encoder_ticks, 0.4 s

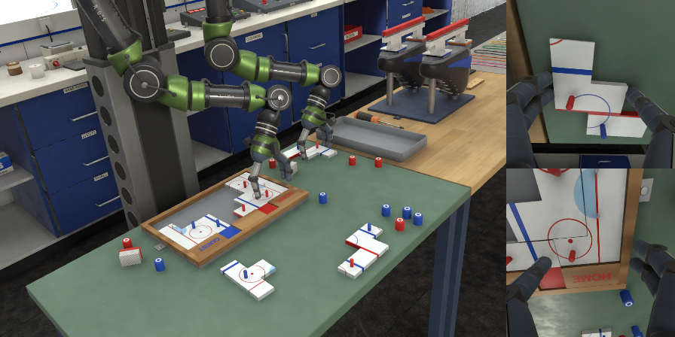R joints -58 13 65 -23 -107 -32, 335 96 47, 8 4 -100, -1 100 4, 97, tips 0 -58 145, 12 58 147, -12 56 147. L joints 53 -10 85 22 -109 34, 254 383 17, 0 0 -100, -7 -100 0, 87, tips 0 52 145, 12 -52 147, -12 -51 147. Torso joints 759. Base. Camera 1170 -701 693, -67 59 -46, 70 71 -10
1388,2191,2786,1781,826,1685,97,0,-58,145,12,58,147,-12,56,147,2647,1933,3017,2298,811,2432,87,0,52,145,12,-52,147,-12,-51,147,759,0,0,2048

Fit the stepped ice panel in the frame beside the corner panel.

1389,2186,2810,1778,808,1676,96,0,-57,145,12,56,147,-12,56,147,2647,1934,3016,2299,811,2432,68,0,25,142,12,-31,146,-12,-32,146,759,0,0,2048
